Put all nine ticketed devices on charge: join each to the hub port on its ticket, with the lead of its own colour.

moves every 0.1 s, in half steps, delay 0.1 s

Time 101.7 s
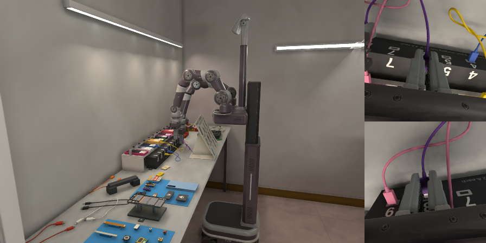C512 R497643716500600500471500404014e526522723 L486624686501600500472500404010e516504675

hold
hold
hold
hold
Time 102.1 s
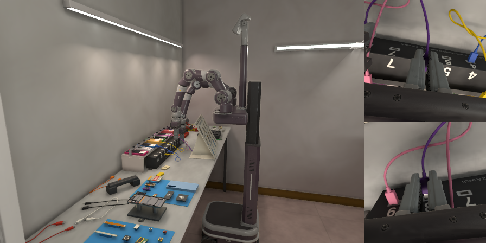C512 R498643716500600500471500404014e526522723 L487623686501600500472500404010e516504675

R502498502
R501498504
R499498504
R495498503
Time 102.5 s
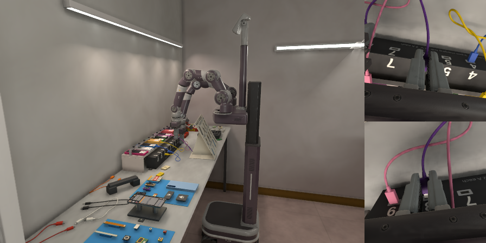C512 R497643717500600500471500404014e526522724 L487623686500600500472500404010e516504675

R489498506
R482498506
R485498505
hold
